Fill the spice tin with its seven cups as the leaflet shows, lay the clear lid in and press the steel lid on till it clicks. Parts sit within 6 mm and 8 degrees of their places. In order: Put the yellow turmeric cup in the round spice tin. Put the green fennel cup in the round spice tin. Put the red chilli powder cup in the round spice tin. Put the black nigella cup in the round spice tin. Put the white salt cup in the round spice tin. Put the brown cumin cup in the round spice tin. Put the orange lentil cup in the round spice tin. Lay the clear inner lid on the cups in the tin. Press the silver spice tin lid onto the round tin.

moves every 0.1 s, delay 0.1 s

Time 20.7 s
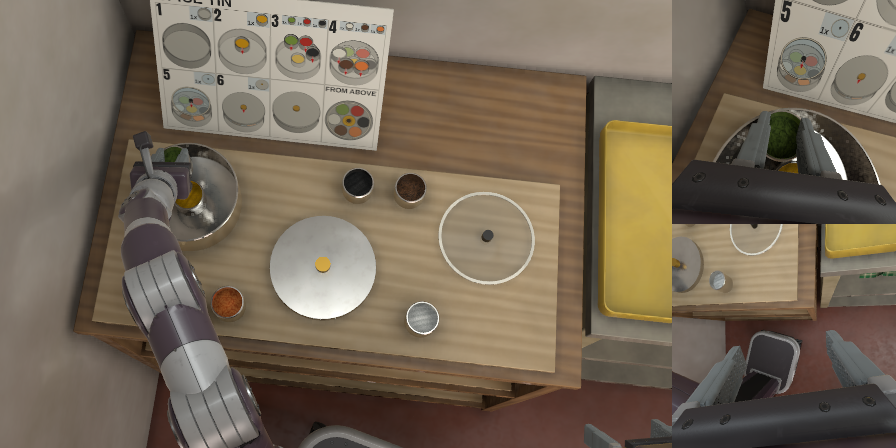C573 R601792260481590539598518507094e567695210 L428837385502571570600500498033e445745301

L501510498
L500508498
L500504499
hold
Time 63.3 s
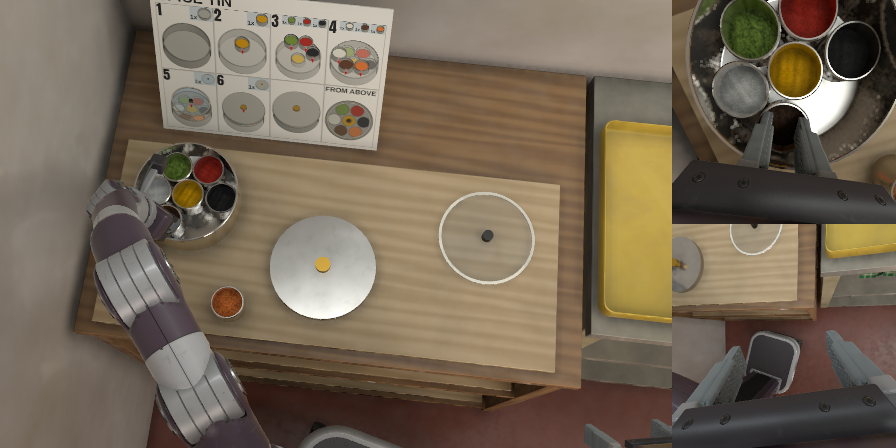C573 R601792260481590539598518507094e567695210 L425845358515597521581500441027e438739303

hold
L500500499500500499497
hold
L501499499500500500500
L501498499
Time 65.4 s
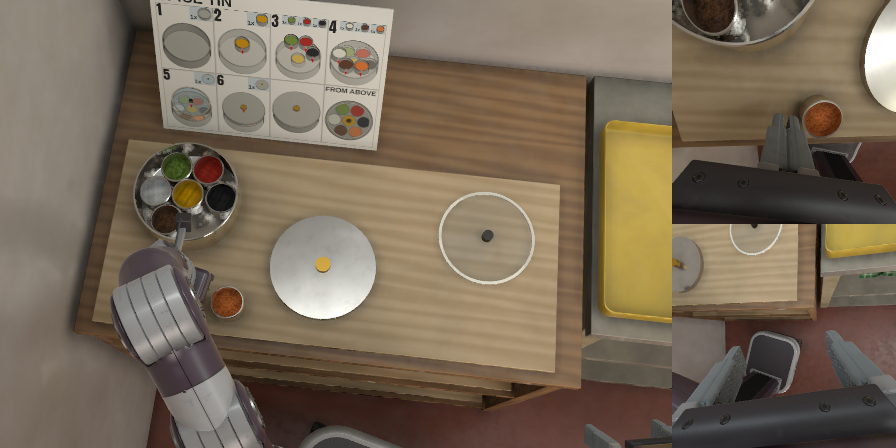C573 R601792260481590539598518507094e567695210 L440836323503600509595500469004e451716289

L501500498
hold
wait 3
L500500499
L499501499
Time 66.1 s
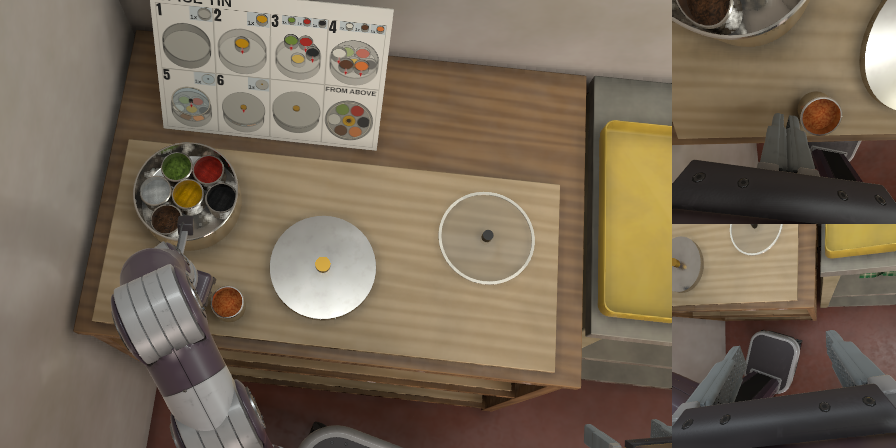C573 R601792260481590539598518507094e567695210 L440836322503600509595500469004e451716289

hold
L500499500
hold
L501499499
L505500499
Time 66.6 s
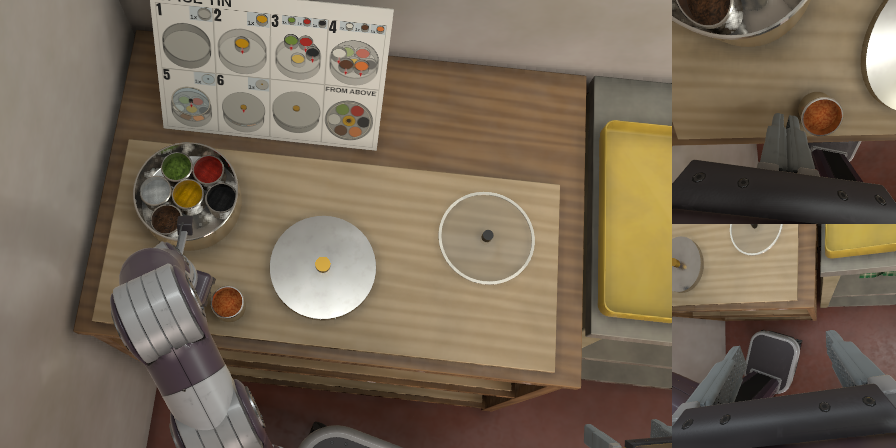C573 R601792260481590539598518507094e567695210 L440837323503600509595500469004e450716290

L510501498
L518504497
L525507496
L525510496
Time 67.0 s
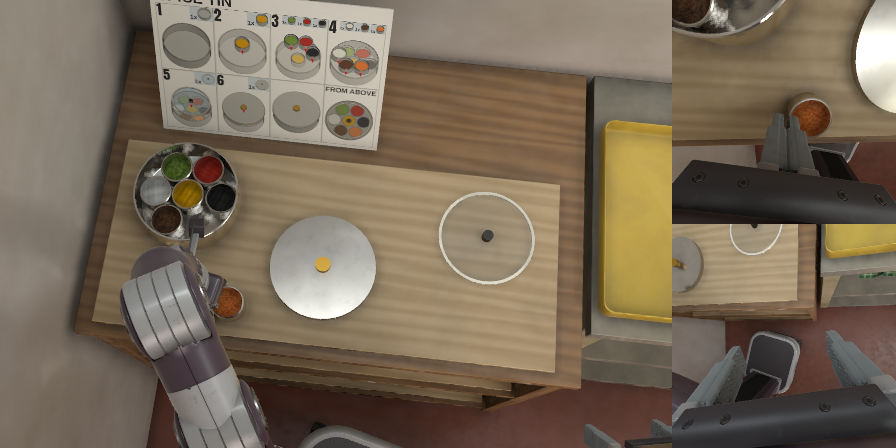C573 R601792260481590539598518507094e567695210 L446838322503600508595500469004e453717290

L521513496
L513514498
L505514499500500499500
L501510500
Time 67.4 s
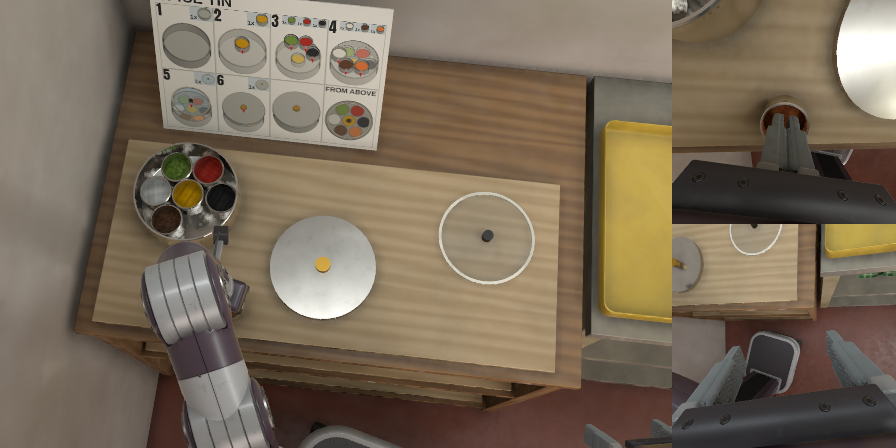C573 R601792260481590539598518507094e567695210 L453844320502600508595500469004e457720295

L500505500
hold
hold
hold
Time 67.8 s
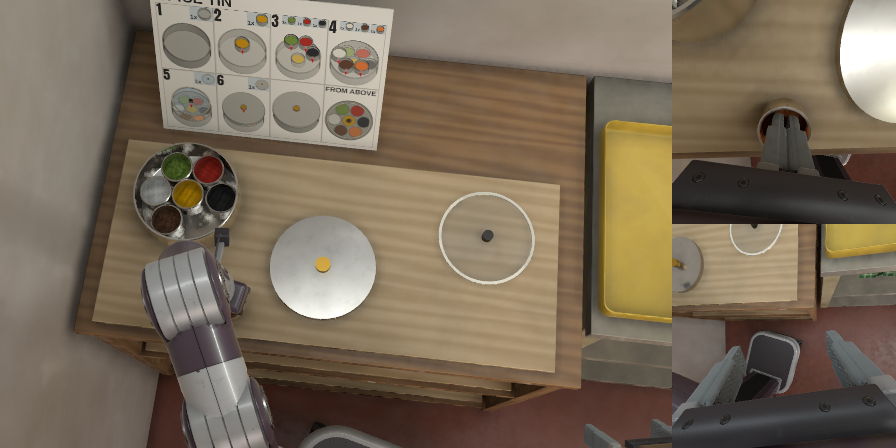C573 R601792260481590539598518507094e567695210 L453847320503600508595500469004e456723296

hold
L500500498
L500500497500500500526
L500500498
hold
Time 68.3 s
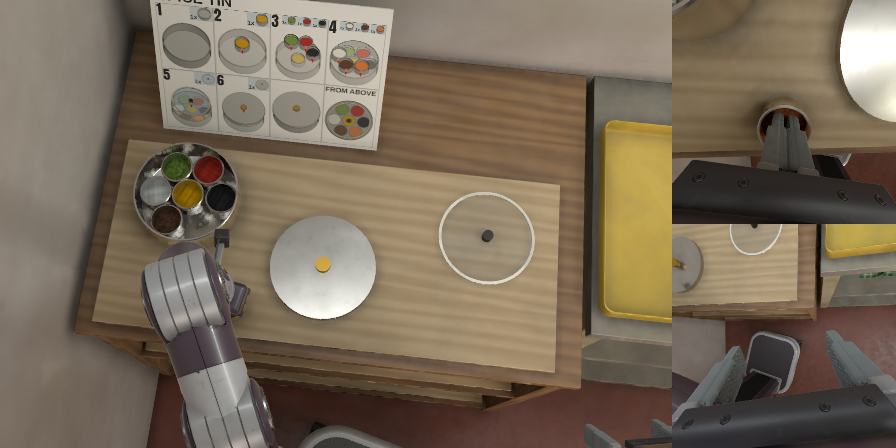C573 R601792260481590539598518507094e567695210 L453847320503600508595500469019e456723296

hold
hold
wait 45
L500495499
L500488500
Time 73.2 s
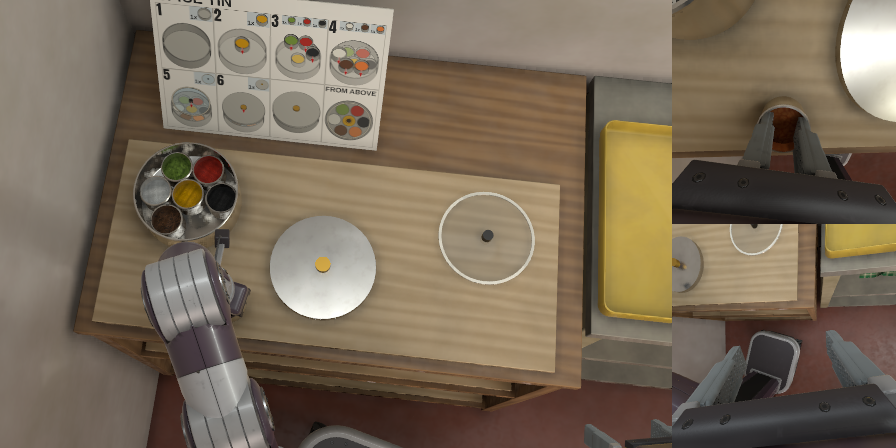C573 R601792260481590539598518507094e567695210 L453847320503600508595500469026e456723296

L499478502500499500500
L497471505500498500500
L494468513500496500500
L490469522499494501500
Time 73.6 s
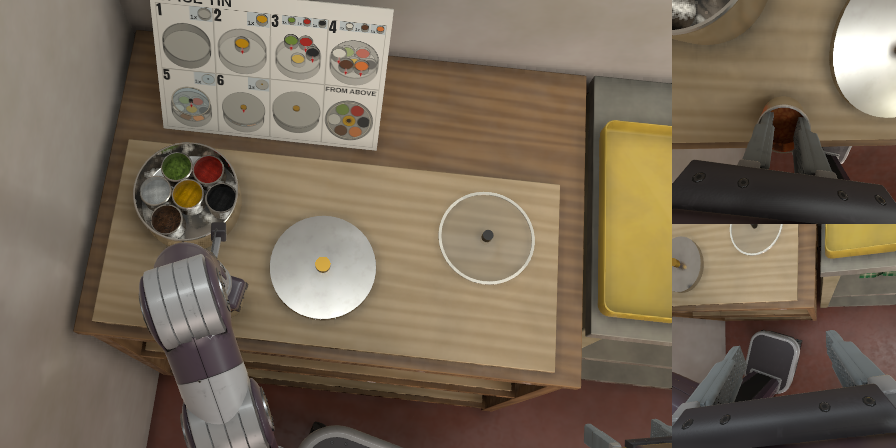C573 R601792260481590539598518507094e567695210 L453838321503600509595500470026e457716292

L486475532499491501500
L484482540500489500500
L482490543500488500500
L482496544500488501500
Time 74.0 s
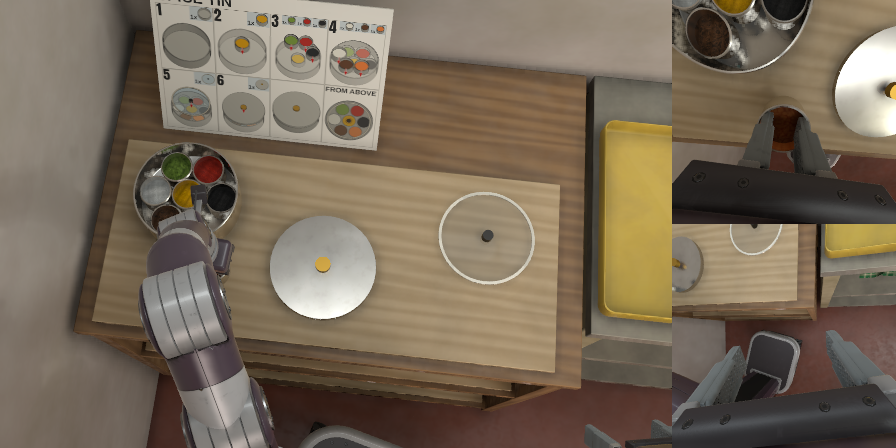C573 R601792260481590539598518507094e567695210 L448828335502600508598499482026e458714291

L484499539501489501500
L487501534501491500500
L489502527501493500500
L491502520501495501500
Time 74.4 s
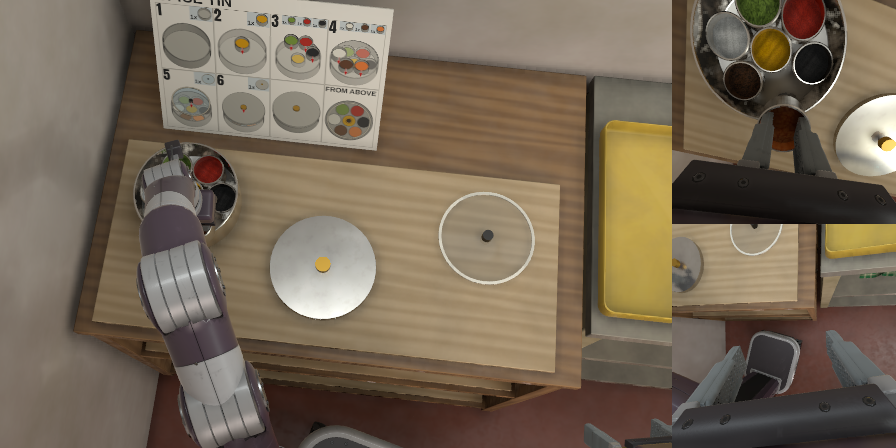C573 R601792260481590539598518507094e567695210 L441827352501600507600499499027e455723299

L494501513501496501500
L497500508
L499500503501499500500
hold
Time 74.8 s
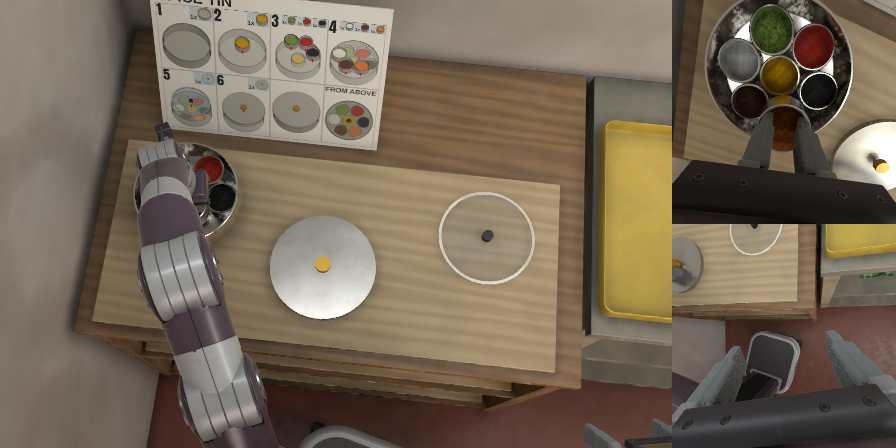C573 R601792260481590539598518507094e567695210 L438828359500600508600500505027e454728303

hold
hold
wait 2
L501498498
hold
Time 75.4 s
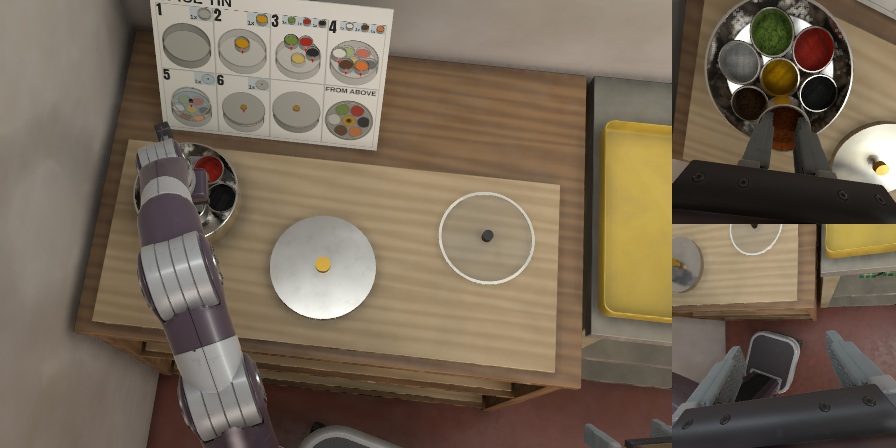C573 R601792260481590539598518507094e567695210 L438828360500600508600500505027e454728303

hold
L500498499
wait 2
L501503497
L503507496
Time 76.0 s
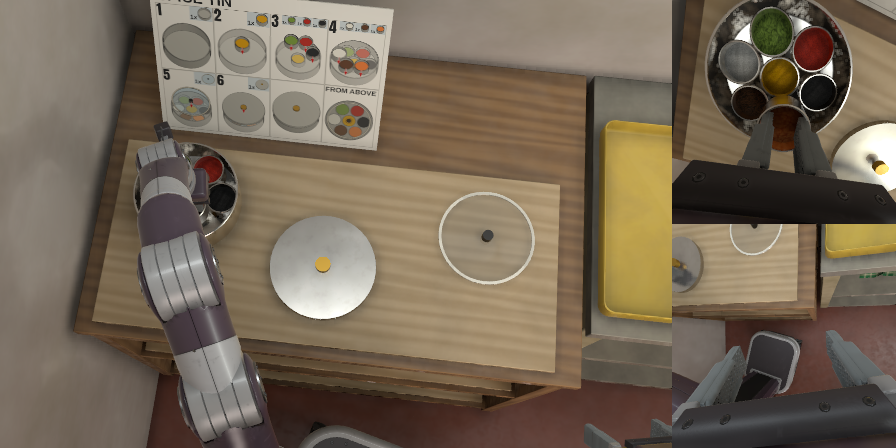C573 R601792260481590539598518507094e567695210 L438828360500600508600500505027e454727303

L504509494
L505509491
L505508492
L504507494
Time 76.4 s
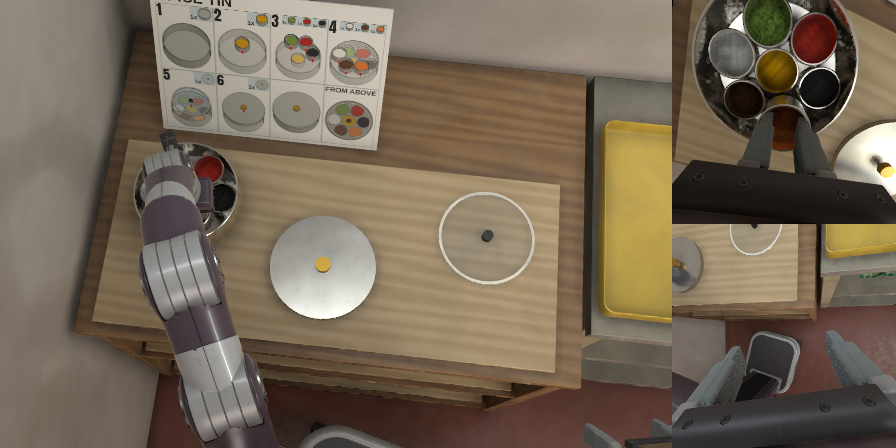C573 R601792260481590539598518507094e567695210 L440833357500600508600500505027e454728303

L502511497
L501515499
L500515499
L500513499
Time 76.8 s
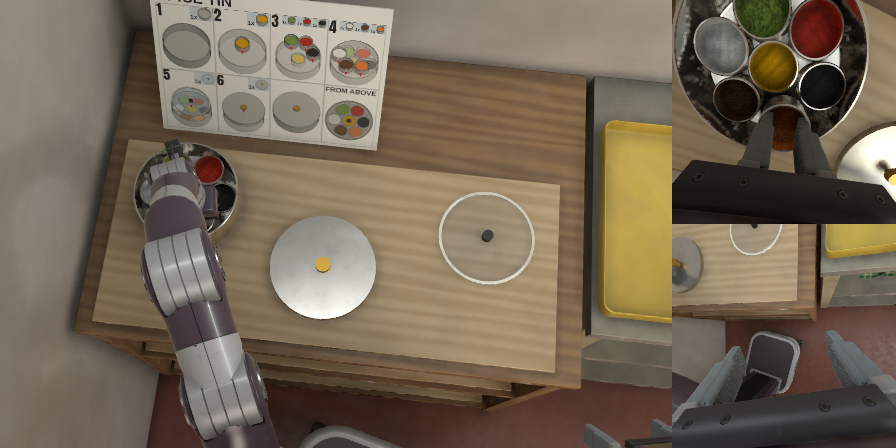C573 R601792260481590539598518507094e567695210 L441839356500600508600500505027e454731305

L500513499
L500511499
L500507499
L500504499
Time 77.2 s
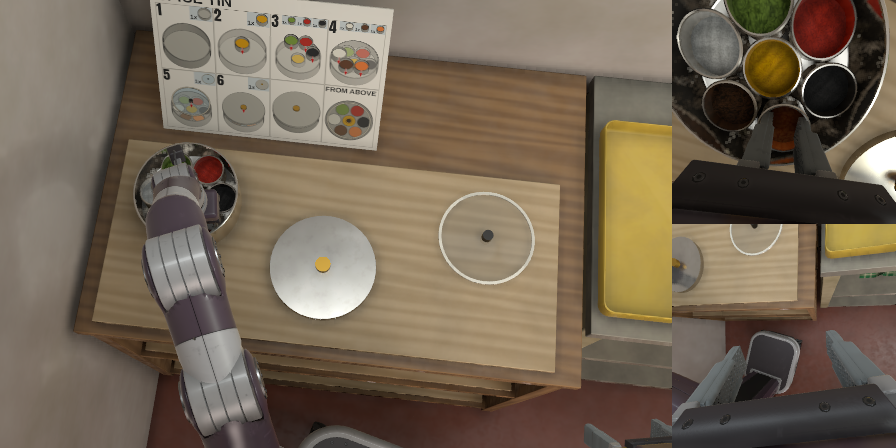C573 R601792260481590539598518507094e567695210 L441845356500600508600500505027e453735307

L500501499
L500500499
hold
hold
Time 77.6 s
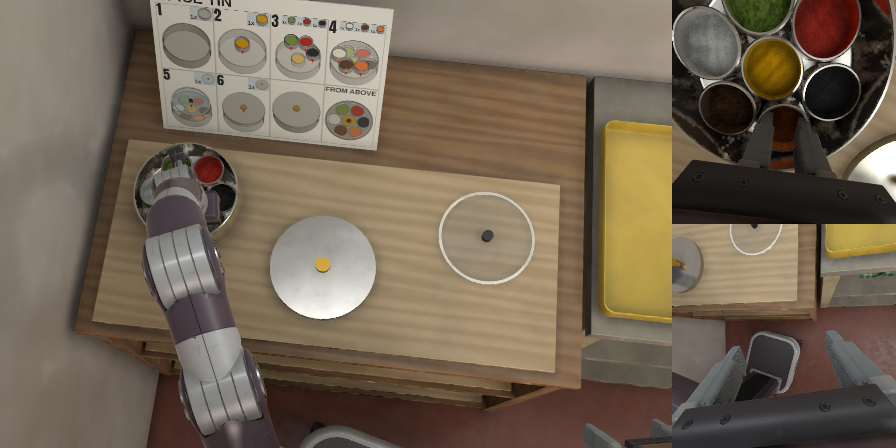C573 R601792260481590539598518507094e567695210 L440846356500600508600500505027e453736307

hold
L500498499500500500497
hold
hold
hold
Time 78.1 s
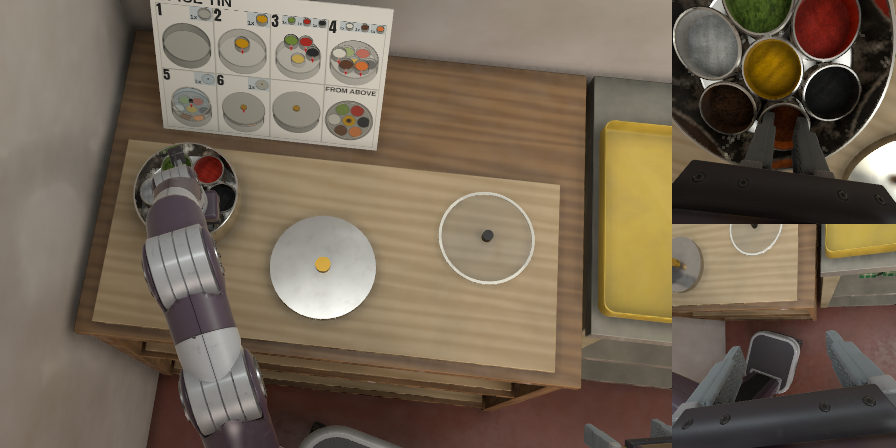C573 R601792260481590539598518507094e567695210 L440846356500600508600500505024e453736307

L501496499
L501491499
L501483499
L501476498501501500500
L507474498502503500500
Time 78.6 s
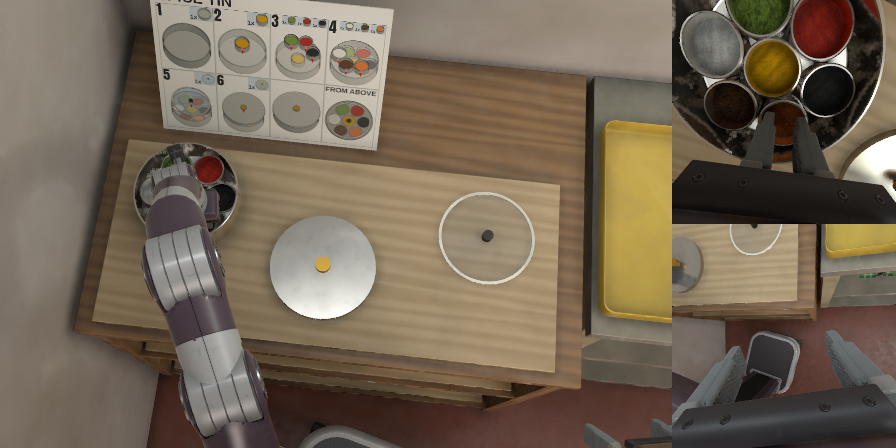C573 R601792260481590539598518507094e567695210 L441842356500600508600500505024e453733306

L518478499503506500500
L530485500505510500500
L540490500506514500500
L546494500507516499522
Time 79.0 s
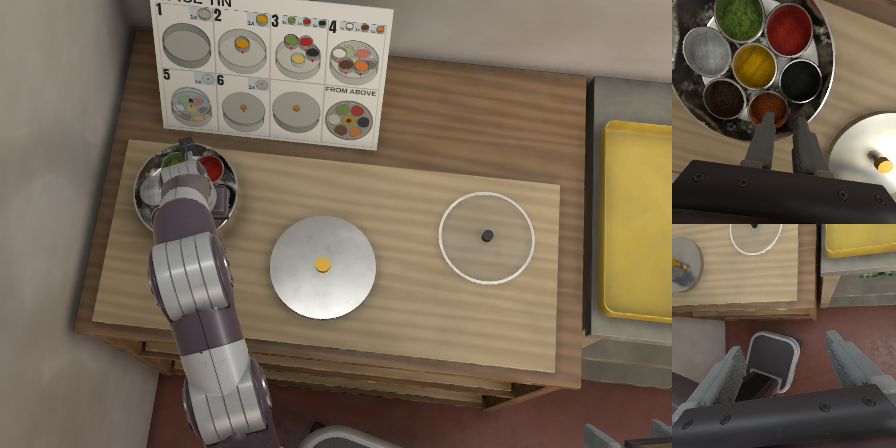C573 R601792260481590539598518507094e567695210 L448833356500599514600500496024e458725302

L547497500508516498500
L547499500508516497500
L547500499508517497500
L547500500508517496500
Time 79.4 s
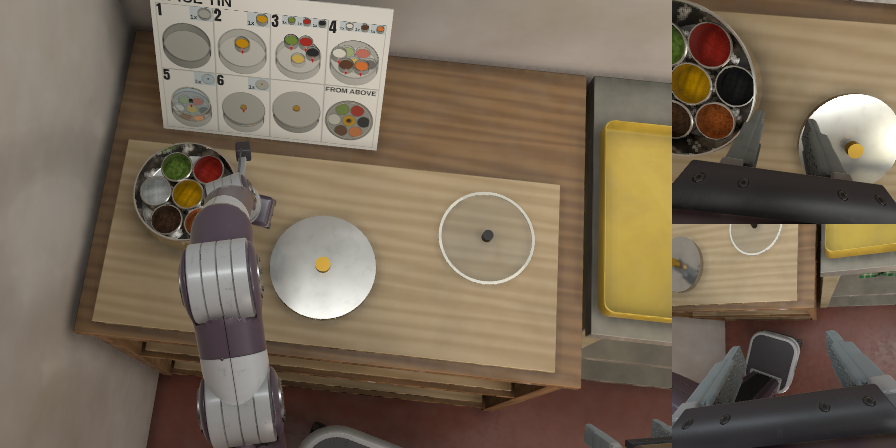C573 R601792260481590539598518507094e567695210 L468832356506597524596501473046e468721300

L548500500507517496500
L548500500507517495500e517502500
L548500500507517494500e516503501
Re500499500 L548501500507517494500e516507499
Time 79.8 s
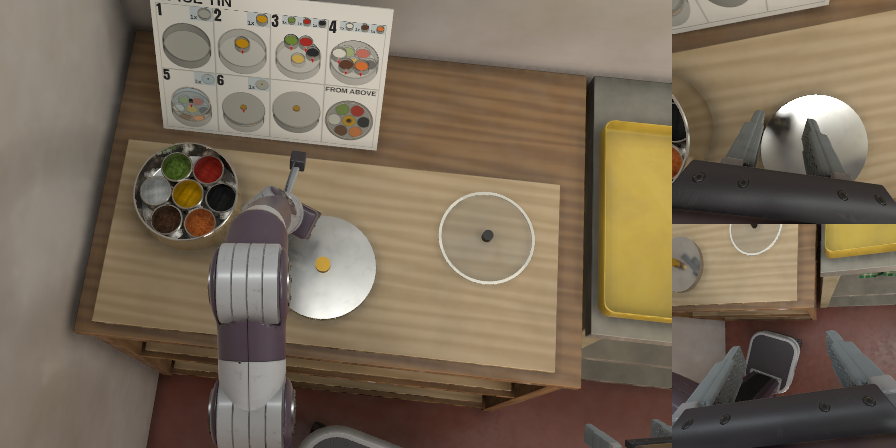C573 R601792260481590539598518507094e567695210 L489832356517593531586501449046e476721299

L548502500507517494500
L549502499507516494500
L549502498507516493500
L549502498506517493500
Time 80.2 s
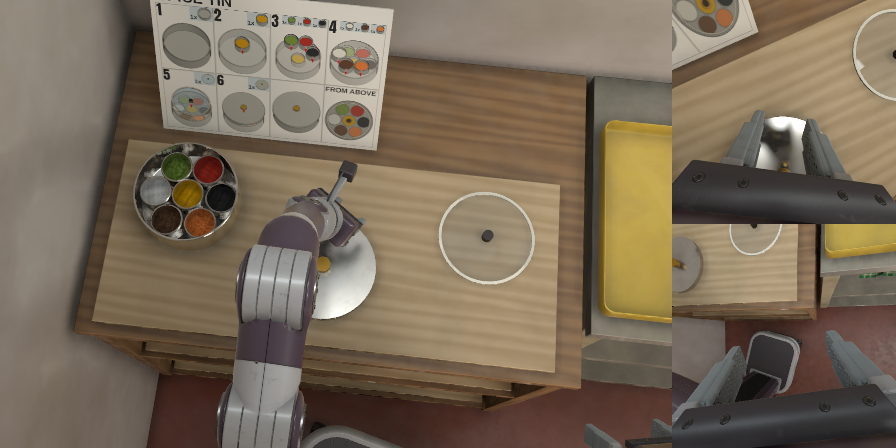C573 R601792260481590539598518507094e568694210 L510834355532589533571501430046e483725298

L550504498506517492500
L551505498505516492500
L552505498505516492500
L551505497504516491500
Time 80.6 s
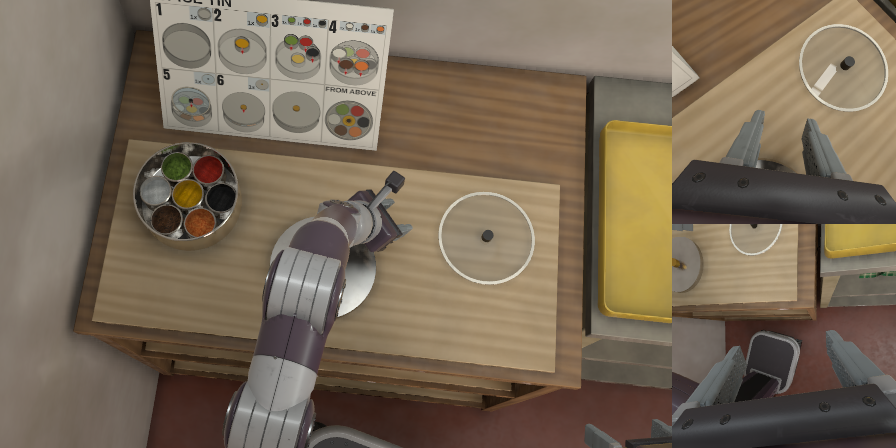C573 R601792260481590539598518507094e568694210 L532836354549582530552500414046e491731299

L549506496504515491500
L543506497503513492500
L535504497502510493500
L526503498502507495500
